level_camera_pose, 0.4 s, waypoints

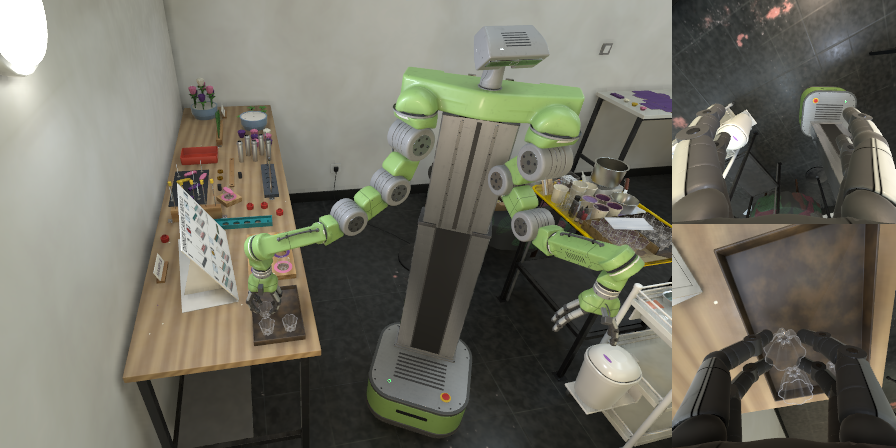R -198 1069 1002, 0 100 0, 100 0 -2, 25, tips 19 -19 147, 18 22 147, -18 22 147, -18 -22 147. L 737 934 815, 0 100 0, -95 0 31, 126, tips 18 74 147, 18 -74 147, -18 -74 147, -18 74 147. Base. Camera 1122, 2 58 81, 100 -4 0
R451767500500600500600500498025t500500500i500500500m500500500r500500500 L684733454500600500405500531126t500500500i500500500m500500500r500500500 B500500500

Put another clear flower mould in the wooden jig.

R451752503500600500600500497010t500503499i500497499m500496499r500503499
